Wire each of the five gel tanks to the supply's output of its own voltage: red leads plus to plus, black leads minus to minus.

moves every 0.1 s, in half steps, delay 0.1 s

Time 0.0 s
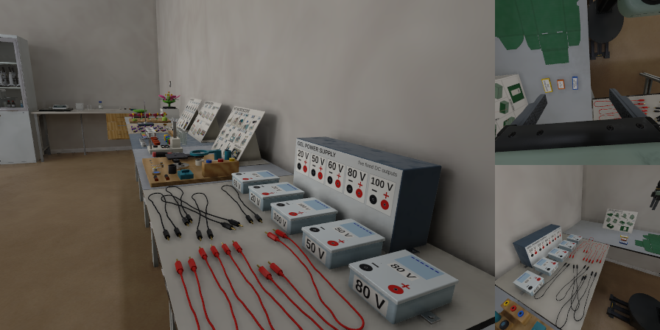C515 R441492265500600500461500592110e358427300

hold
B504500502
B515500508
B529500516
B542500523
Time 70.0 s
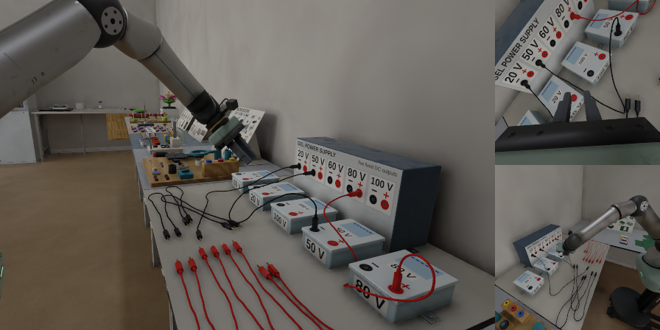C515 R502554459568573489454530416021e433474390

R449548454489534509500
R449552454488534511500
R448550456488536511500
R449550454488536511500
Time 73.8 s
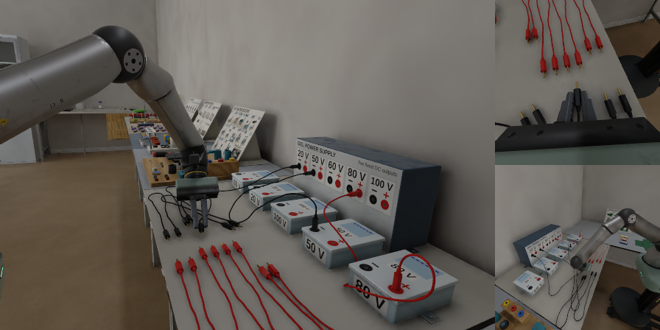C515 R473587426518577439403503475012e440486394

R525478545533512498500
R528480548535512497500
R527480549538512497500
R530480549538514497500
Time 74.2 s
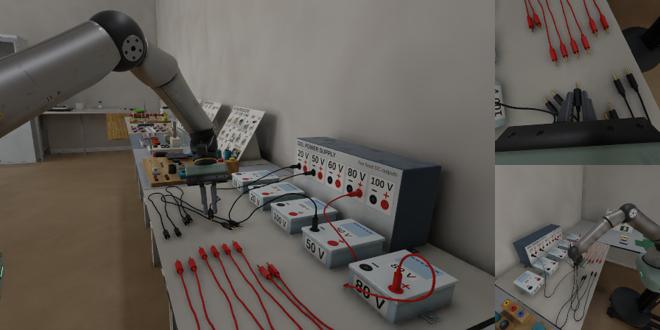C515 R479582437515590459401510486012e442481388

R530480549535514497500
R529480550537512495500
R527480549537512495500
R528482548537514498500
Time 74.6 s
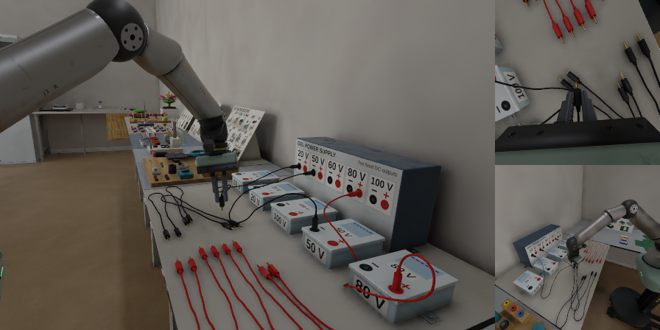C515 R486577448515598484401515500012e444478384

R529482550537514498500
R528480548537512495500
R528480548537512495500
R528480548538512497500
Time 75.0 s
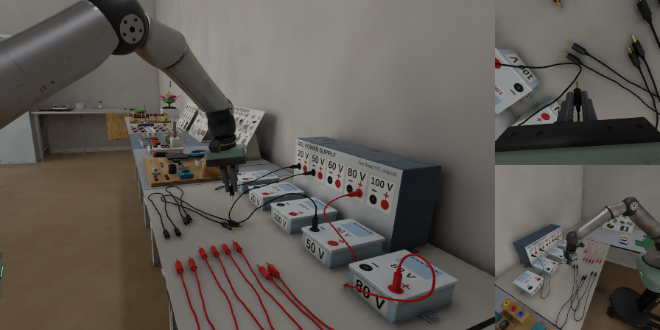C515 R492573458517598509402515514012e446476379

R529484550538514497500
R529486550535514497500
R529490550535512497500
R531494551537512495500
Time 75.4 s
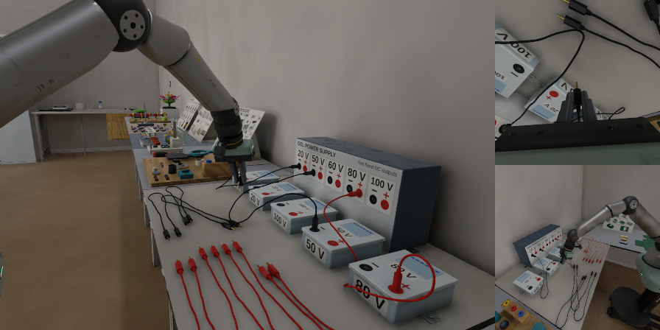C515 R499570470521592534405512528012e449477377

R531496551537514495500
R529496550537514495500
R527500547534510496500
R525506543528508497500
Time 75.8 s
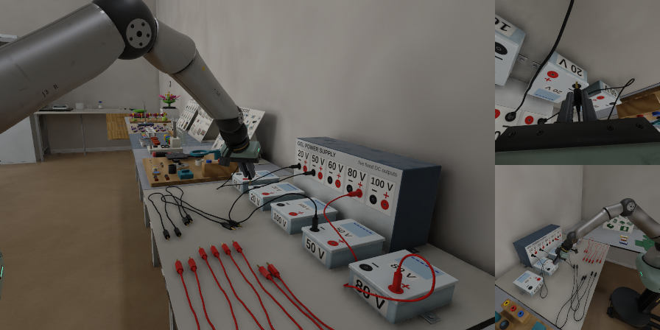C515 R505568481529578555409505540012e451480379

R520514535521508497500
R512520525513506499500
R507516514507502500500
R503512507
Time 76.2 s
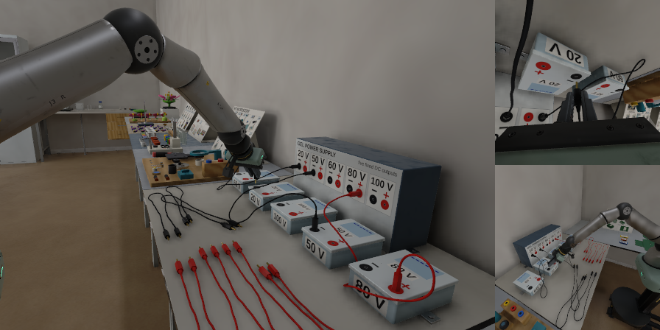C515 R509572488532570564411500545012e452486382

R501506503
hold
hold
hold
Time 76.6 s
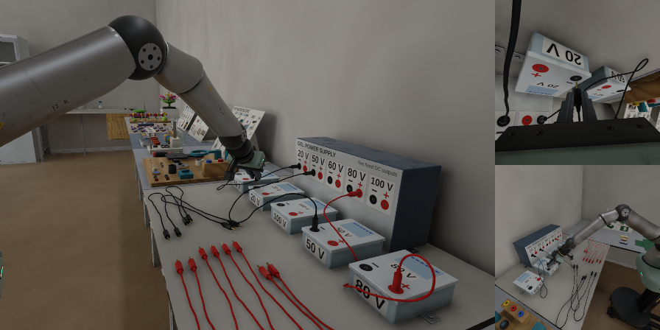C515 R509573488532569564411500545012e453486382

R500504500
R503508499501500498500
R502510501
R500512500
R500512500
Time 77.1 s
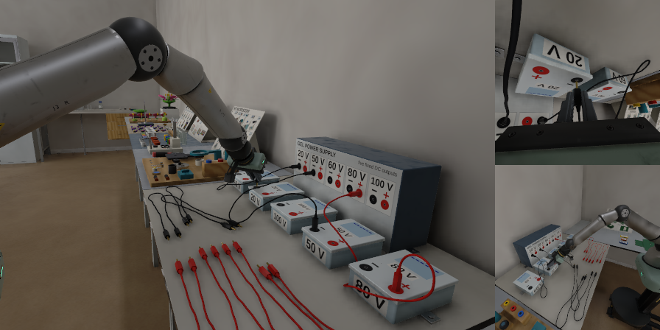C515 R510574488533569565411500545012e453487383

R500512500
hold
hold
hold
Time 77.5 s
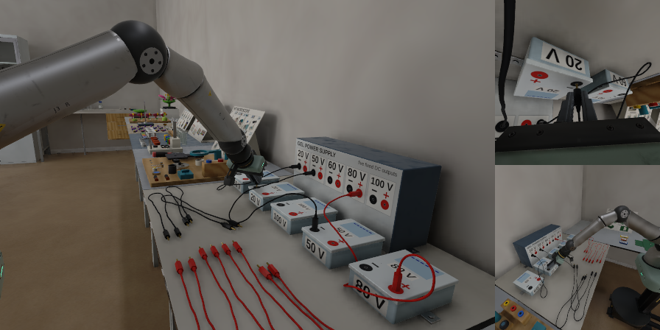C515 R510576488533568565411500545012e453488383

R501512498
R499518497
R499524497
R498522496496500502500
R498528496
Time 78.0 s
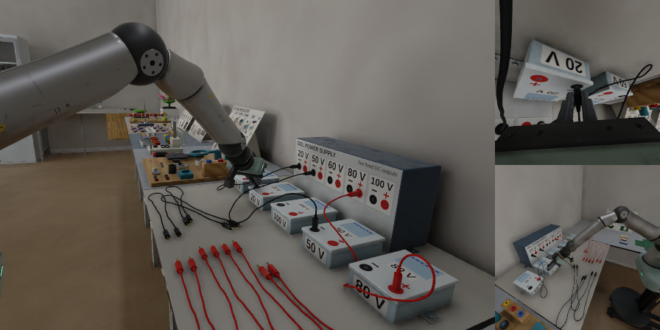C515 R510577488533568566411501545012e453489383

R497532493
R497530493
hold
R498518496
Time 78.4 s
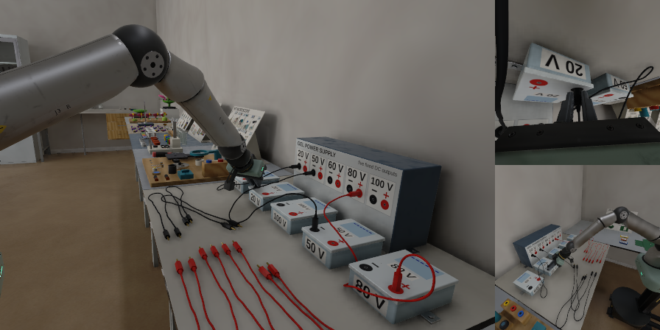C515 R510579488533567566411500545012e453490384

R499510497
R499504497496500502500
R499496497
hold
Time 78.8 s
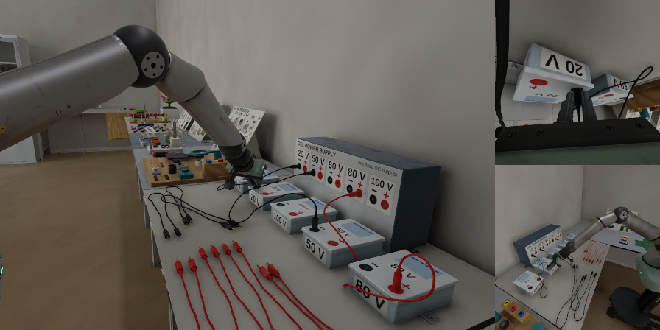C515 R510579488533569565410500545012e453490384

hold
R499496497500500500510
R499496497500500500506
hold
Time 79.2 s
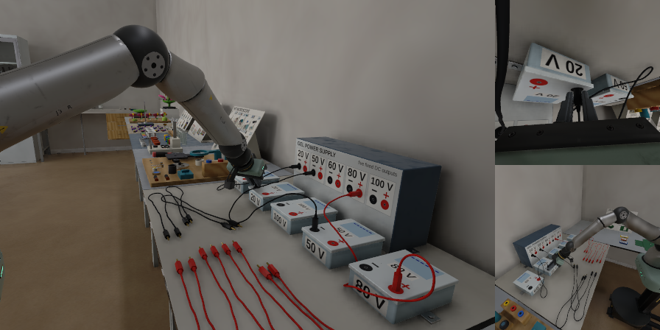C515 R510578488533569565410500545018e453489383

hold
R499498497
R497492493
R493486486497500501500
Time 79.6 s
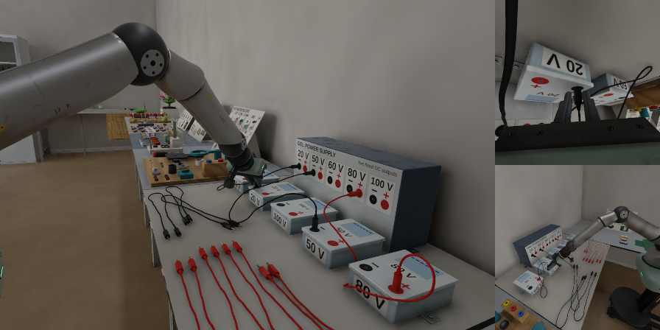C515 R509577487533569565411500545018e453488383

R488480478494496498500
R484480473488492497500
R484486470479488496500
R484492470472484496500
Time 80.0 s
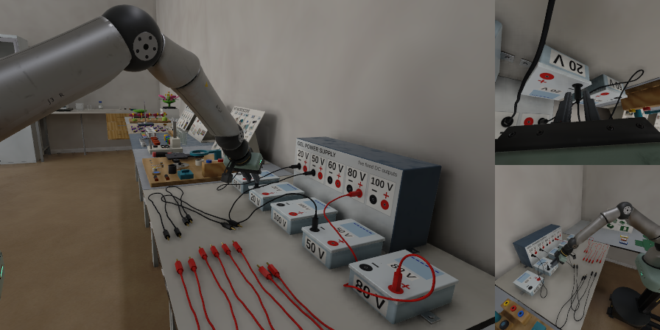C515 R506574482531574559408507539018e451482380

R487494470470482495500
R485496471467480495500e504496491
R485496471467480495500
R488498471467482495500
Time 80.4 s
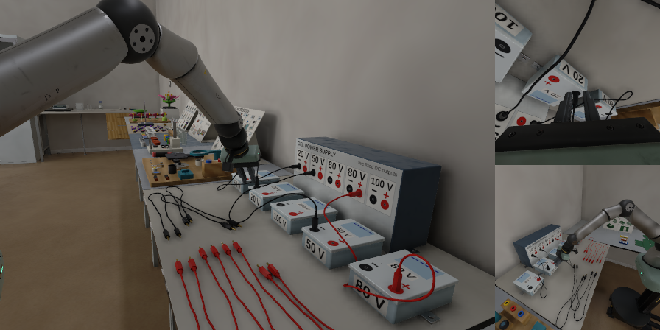C515 R503573475526586544404518522018e451480378

R487496472468480493500
R484496473468480493500
R487494472467480495500
R487498472467482495500
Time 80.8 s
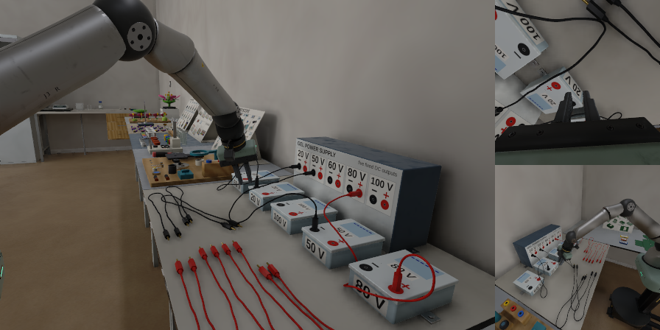C515 R500571469525593526403525502018e449479379

R488502471466482494500
R487504472467480492500
R487510472468480493500
R488514475467482495500
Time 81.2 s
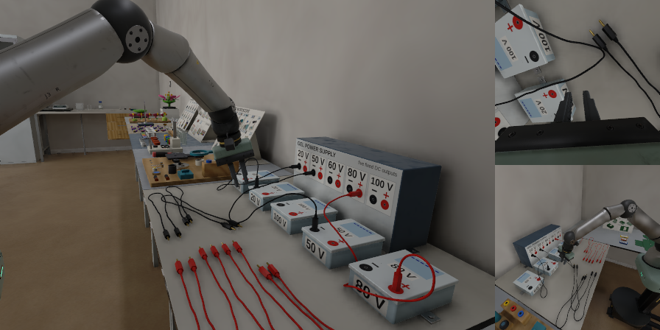C515 R497572462527596506406528481018e446480383

R489516476467482495500
R487518477468480493500
R488518475467480492500
R489518476467480492500
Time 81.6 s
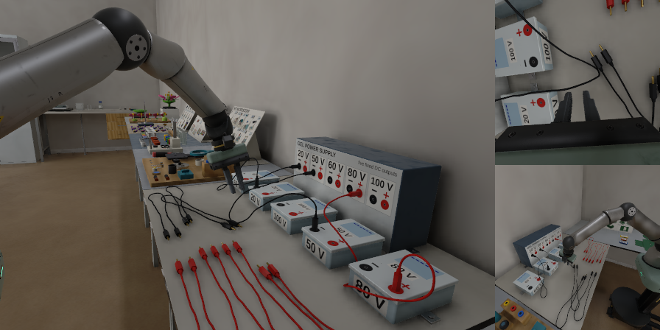C515 R494576457532594486412524460018e443483389

R489518476467480495500
R489518473467482495500
R488518475468482493500
R487518477468480493500
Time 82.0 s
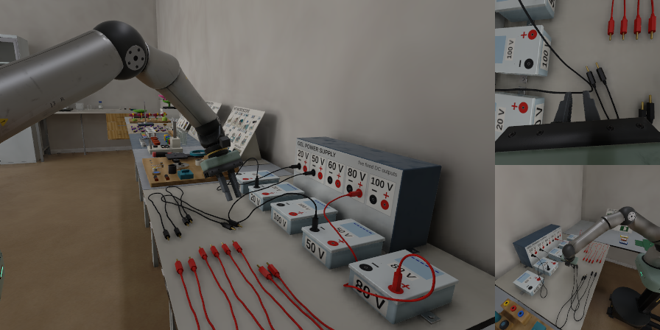C515 R492580451539587469420516442018e440487395

R488518475467480492500
R488516478468482493500
R489514481472484496500
R494512484479488496500
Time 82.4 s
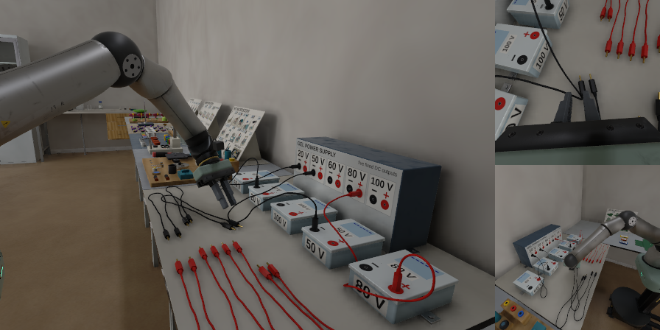C515 R489584446548576456430504429018e436491400

R495508489488492497500
R498504496494496498500
R498502499
hold
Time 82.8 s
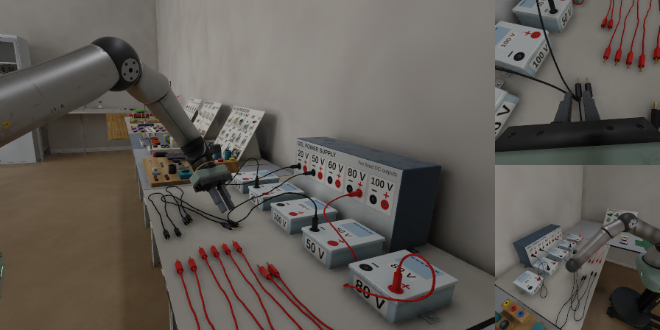C515 R489585445551572453432501426018e435492401

hold
hold
R504502498
R510506492497498501500
R516512487
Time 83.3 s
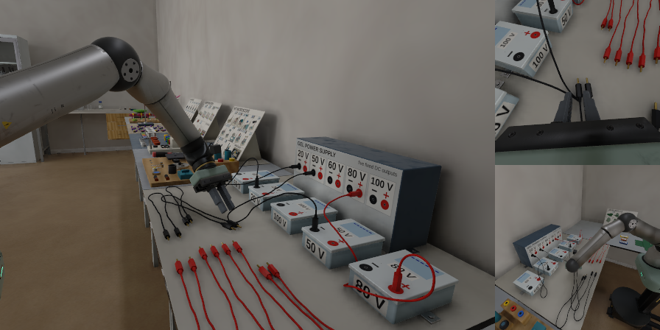C515 R490585444551572453433500426018e435492401

R519516486500498500500
R516518487500498500500
R512518489
R506514494
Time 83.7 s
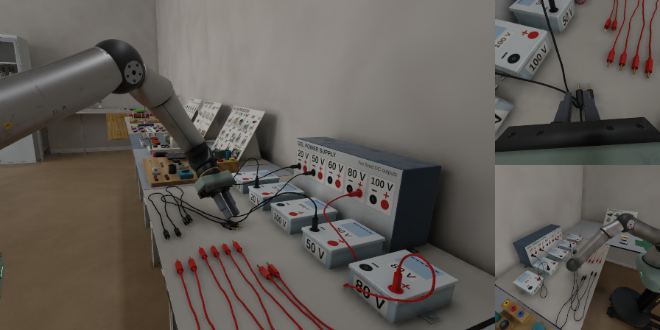C515 R493589441552571453434499425018e437494400

R501508498500500500508
R497504498
R496504495
R496502495
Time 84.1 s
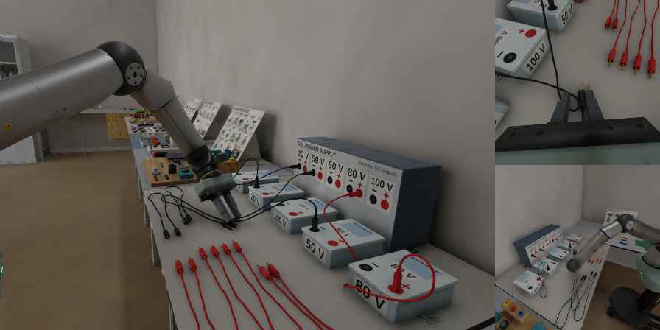C515 R493590441552571453434499425026e437494401

R497502498502500501495
R500502500
R503504502
R502510504
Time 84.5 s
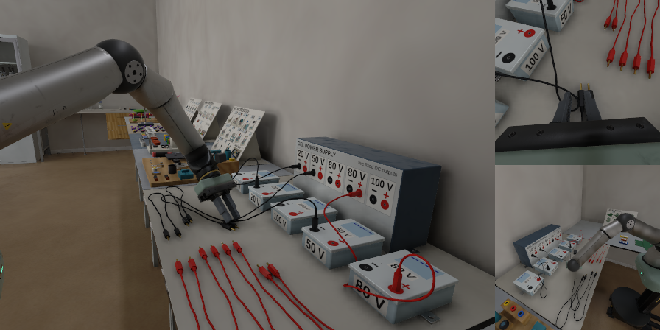C515 R493590441552572454434500425021e437493400

R499514502
R500510500
R500510500500500500479
hold
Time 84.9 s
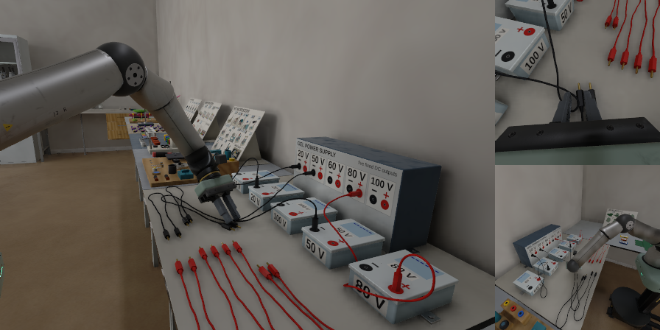C515 R493591441552571453434499425012e437495401

hold
hold
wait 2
R500500500
R502490501501498503500
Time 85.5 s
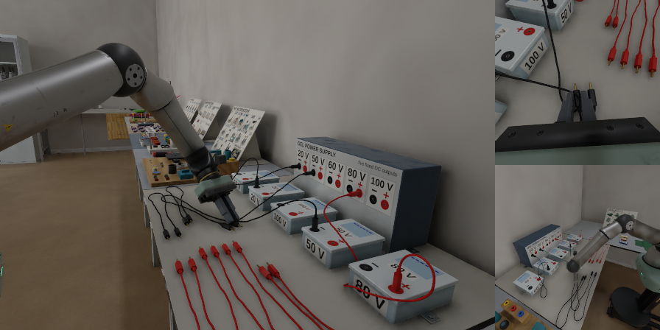C515 R493591441552571453434500425010e437494401

R507470500502494501500e507476483
R513452502502488501500
R522426503503480499500
R527412506503474499500
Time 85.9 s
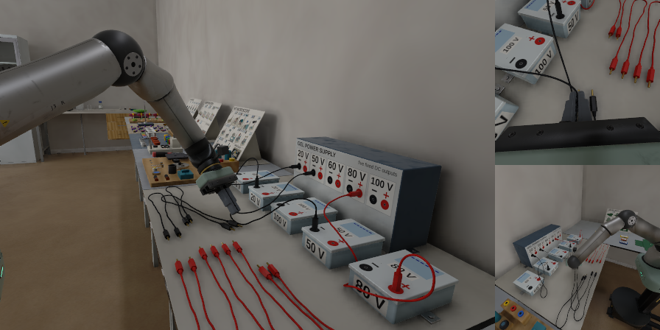C515 R496580441556572459441500419002e437486396

R533404505503470499500
R534404506504468501500
R539408507506466499500
R544418510504466498500
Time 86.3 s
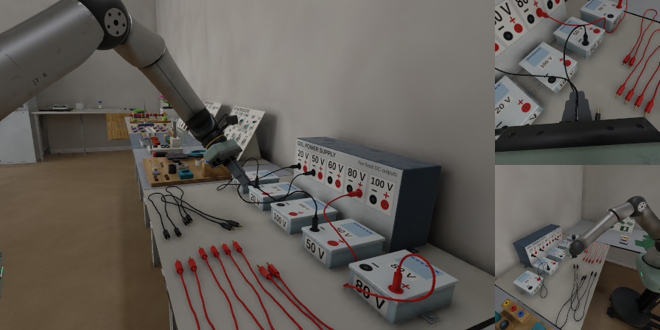C515 R504559443564573476462503407002e435471385

R555434515503466499500
R571452520504466501500
R585472527506466499500
R592490532504466498500
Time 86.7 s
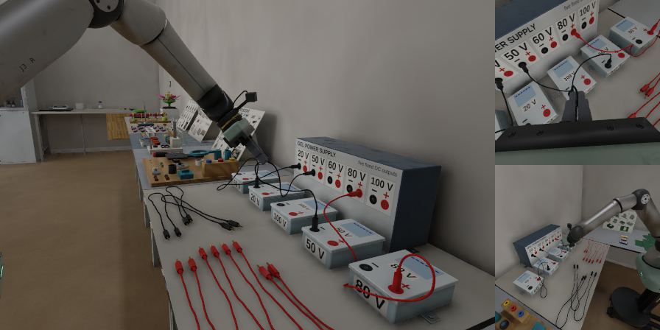C515 R519548447568573496488506401002e439468377

R593508530504466498500
R592520527506466499500
R584534525506466499500
R578548520506468499500e562558483
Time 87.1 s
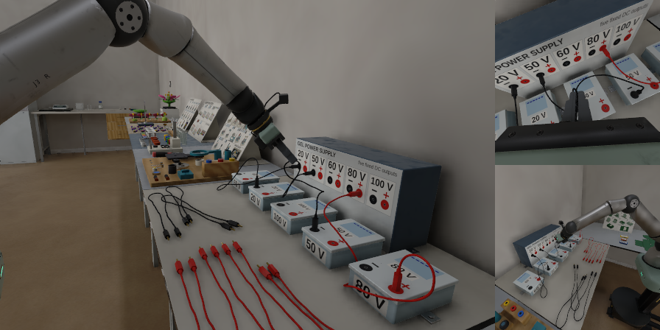C515 R538552453567573515513508401002e451477375

R567552518504474501500
R559550515503480499500
R545540515503488499500
R533530512503494499500
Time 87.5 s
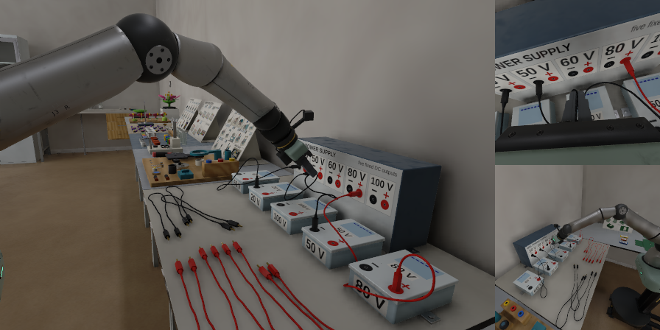C515 R552562457564572527528510405002e461490373

R519518508
R510510507
hold
hold
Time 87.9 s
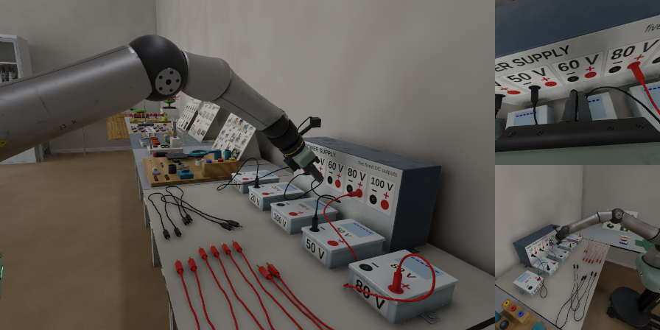C515 R555564458564572528530511405002e463495374

hold
hold
R489504498498504499516
R476508493497510501500
R453514491497518501500
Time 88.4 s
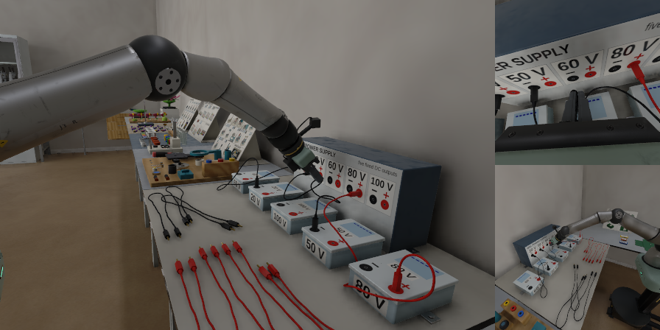C515 R553565458565572526527510404018e461493376

R435522486497524501500
R416526485497532501500
R406528479494536501500
R400530477494538501500e451478537
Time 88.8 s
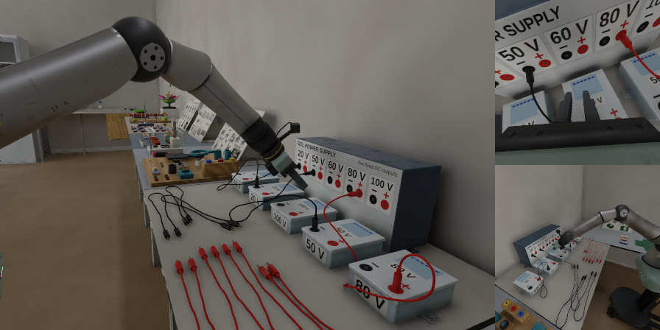C515 R537570454568572511507508401018e450484383

R400532477494540501500e457488536
R399532479494538501500e459496537
R396532479493538500500e460502536
R397532478493540500500
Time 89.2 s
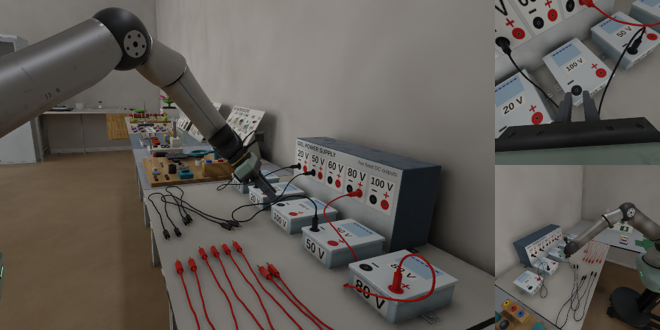C515 R515576449568573489479505402018e441483391

R398532480494538501500
R407528481496534502500
R422524484496530502500
R443518489496522502500
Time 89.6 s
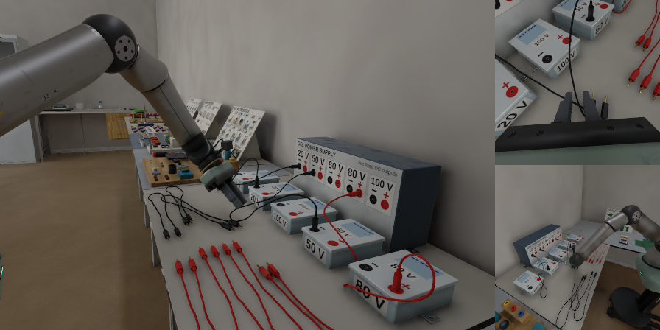C515 R494583445562572469454502411018e434484397

R466512494497512501500
R483506496497506501500
hold
hold
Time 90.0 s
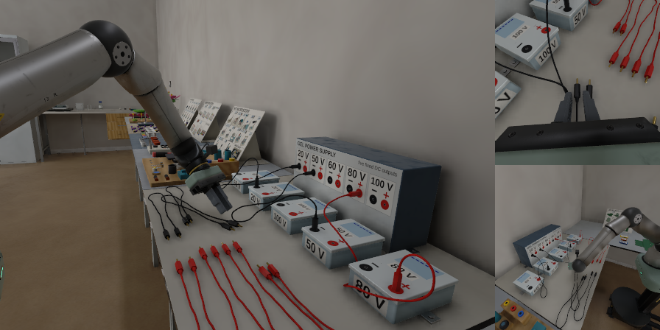C515 R488585444559572462446500416018e432486399

hold
hold
hold
R506504499500502500500
R513508494502504501500
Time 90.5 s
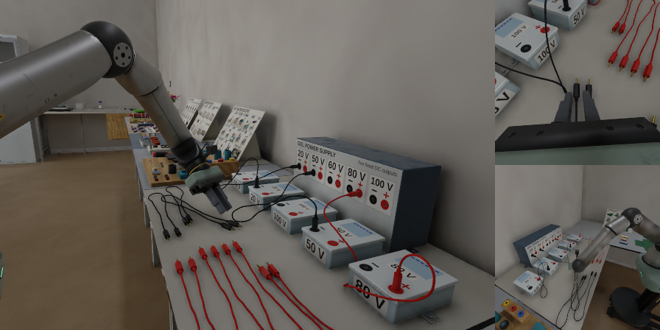C515 R488585444558572462446500416018e433486399

R523514491502506501500
R525520490500506500500
R519526493500506500500
R511524495
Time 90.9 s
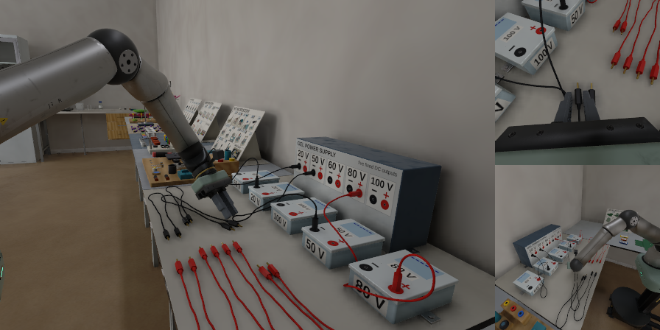C515 R493589442556572460442500419018e436490399

R505518496
R503512499
hold
hold
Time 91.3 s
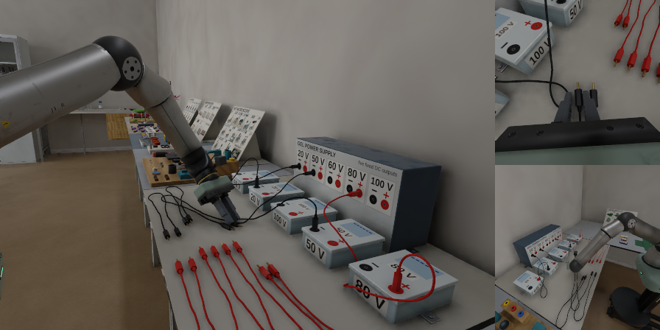C515 R493592442556572460441500419018e436492400

R500500500500500500482
hold
hold
hold
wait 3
